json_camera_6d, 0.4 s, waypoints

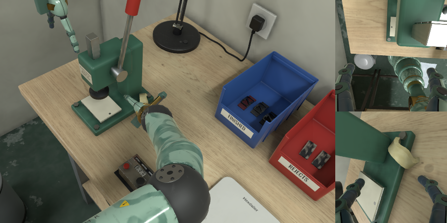R -81 -12 778, -34 -18 92, 66 65 37, 65, tips 0 -38 97, 0 37 97. L -218 -158 623, -9 62 78, 67 61 -41, 83, tips 0 50 96, 0 -49 97. Camera 664, 9 -62 -78
{"right": {"position": [-0.081, -0.012, 0.778], "rotation": [0.665, -0.740, 0.104, 0.664, 0.649, 0.372], "gripper": 0.065, "thumb": [0.000, -0.038, 0.097], "index": [0.000, 0.037, 0.097]}, "left": {"position": [-0.218, -0.158, 0.623], "rotation": [0.733, -0.489, 0.472, 0.674, 0.615, -0.410], "gripper": 0.083, "thumb": [0.000, 0.050, 0.096], "index": [0.000, -0.049, 0.097]}}

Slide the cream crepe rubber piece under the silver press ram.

{"right": {"position": [-0.068, -0.022, 0.786], "rotation": [0.876, -0.405, 0.262, 0.380, 0.914, 0.140], "gripper": 0.065, "thumb": [0.000, -0.038, 0.097], "index": [0.000, 0.038, 0.097]}, "left": {"position": [-0.218, -0.158, 0.623], "rotation": [0.734, -0.490, 0.471, 0.674, 0.615, -0.409], "gripper": 0.083, "thumb": [0.000, 0.050, 0.096], "index": [0.000, -0.049, 0.097]}}
